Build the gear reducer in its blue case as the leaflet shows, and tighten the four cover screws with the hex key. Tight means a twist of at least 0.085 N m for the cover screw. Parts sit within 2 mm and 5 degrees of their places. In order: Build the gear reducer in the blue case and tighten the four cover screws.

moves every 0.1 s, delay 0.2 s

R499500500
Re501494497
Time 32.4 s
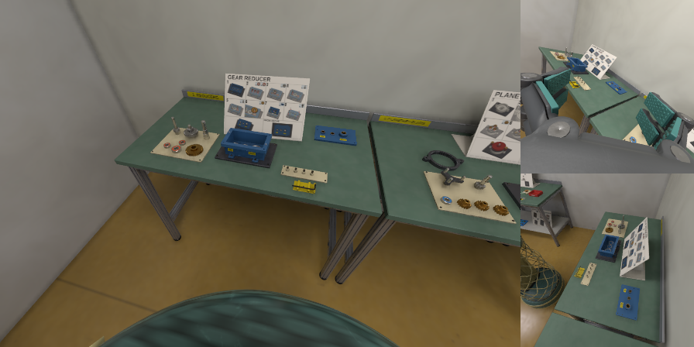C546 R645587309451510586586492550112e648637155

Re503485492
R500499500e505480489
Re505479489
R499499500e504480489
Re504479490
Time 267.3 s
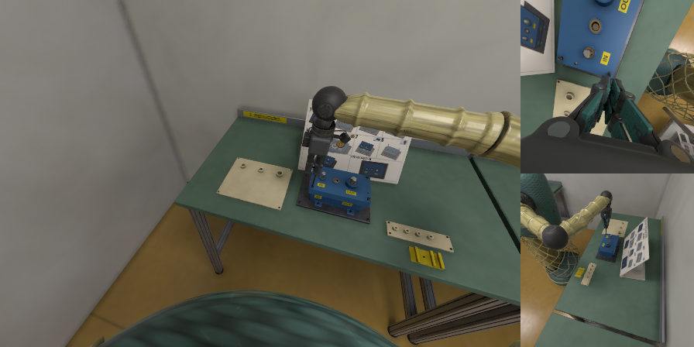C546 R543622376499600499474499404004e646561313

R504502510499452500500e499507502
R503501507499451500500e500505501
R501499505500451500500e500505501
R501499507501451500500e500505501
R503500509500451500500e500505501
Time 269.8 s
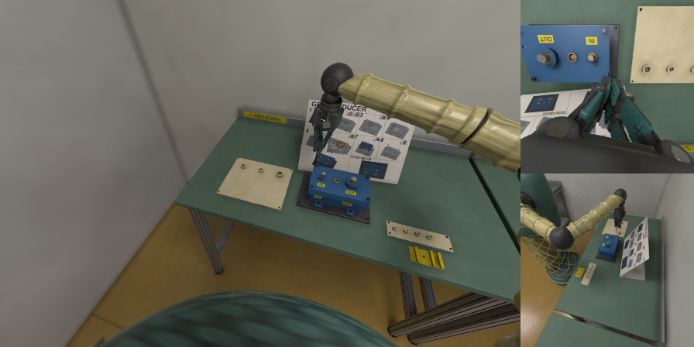C546 R552617400499600500413499549004e642569319

R504508510500475500500
R503508508500488500500
hold
R500500500501499500500
hold
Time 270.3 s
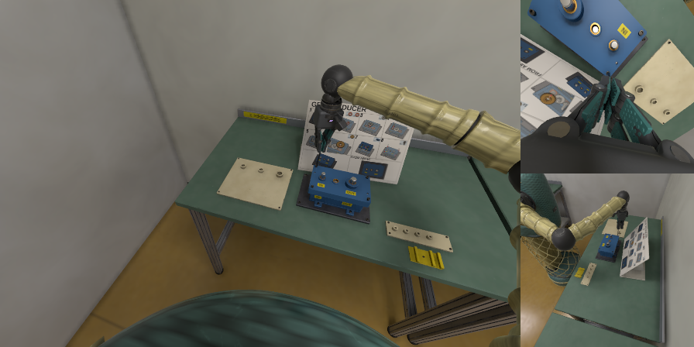C546 R554620405499600500400499491004e640571320

hold
R500501500500501500500
R499503500499503500500
R499505500
R499507500
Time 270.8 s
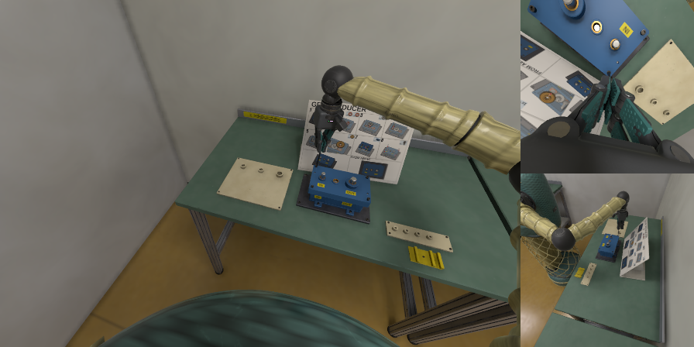C546 R554621405499600501400499490004e641572320

R501506500500515499500
R504503499500536500500
R505503498501549500500e505504496
R505503497500552500500
R505503496500552500500
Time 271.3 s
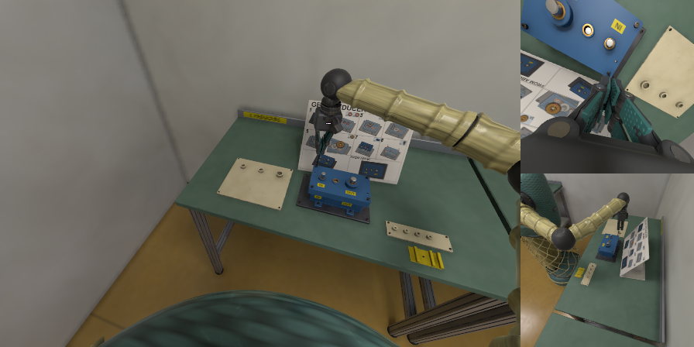C546 R555623405500600500402500517004e641572320

R504503495499551500500
R503503495499551499500e503500497
R502503494499551499500e503502497
R501503493500551500500e503502497
R500503493500552500500e503501498
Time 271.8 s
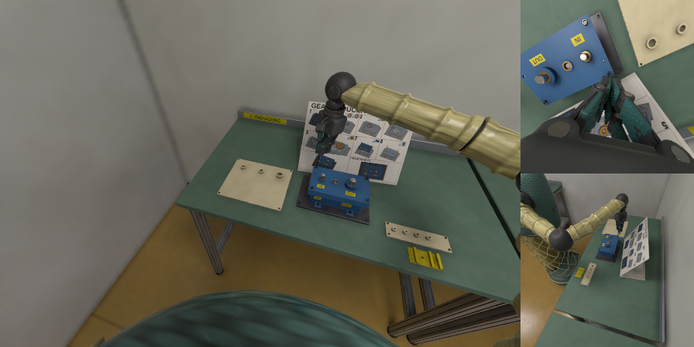C546 R557623403499600501457499590004e643572318

R499503493499552500500e501501499
R497503494499551500500e500499500
R496503494499551500500e500501500
R496503495499551500500e499498501
R495503496499551500500e499500501
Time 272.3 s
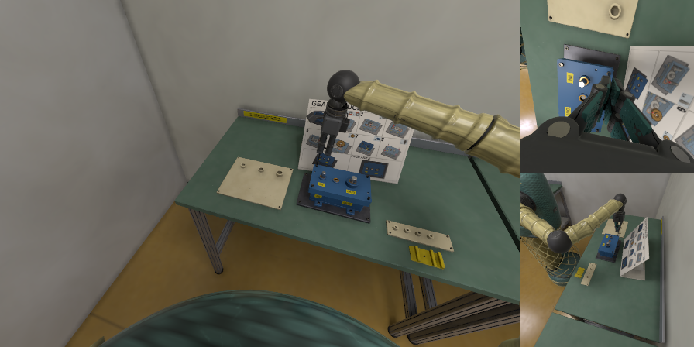C546 R557622400499600501549499587004e645571316

R494503497499551500500e498501502
R494503498499551500500e497500503
R493503499499551500500e497500503
R493503500499551500500e495500504
R494503501499551500500e495500505
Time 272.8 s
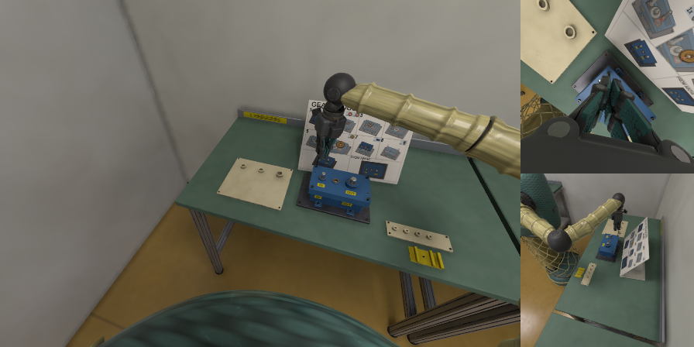C546 R554623398500600501599500511004e645571316

R494503502499551501500e497501503
R495503503499551501500e497499503
R495503504499551501500e495500504
R496503505499552501500e494500505
R497503506499553500500e495500504
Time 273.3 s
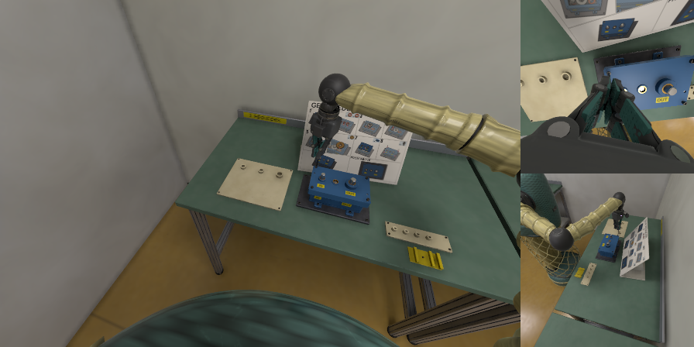C546 R551624399500600501567501426004e642571319

R499503506500553501500e497501503
R500503506500553501500e499500501
R501503504500543501500e499499501
R500503502500523500500e499502501
R499503500500507500500
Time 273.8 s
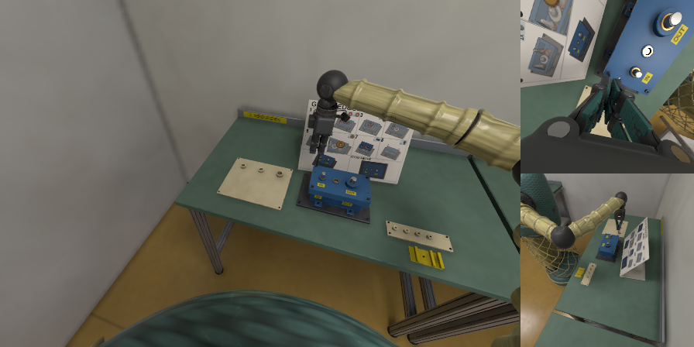C546 R551623403500600500476500403004e640568320

hold
hold
R499498500
R499495500500497501500
R499493500500483501500
